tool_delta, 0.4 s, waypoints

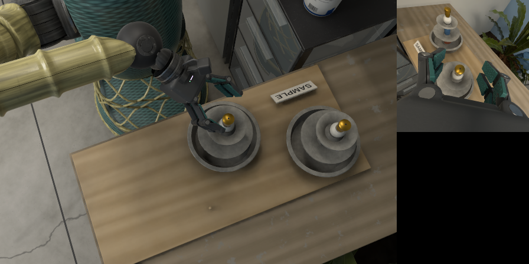R 51 744 252, 71 62 -34, -43 0 -90, 80. Camera 1800, 0 97 26, 100 0 0

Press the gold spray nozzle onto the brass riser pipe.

R501500450500500500499
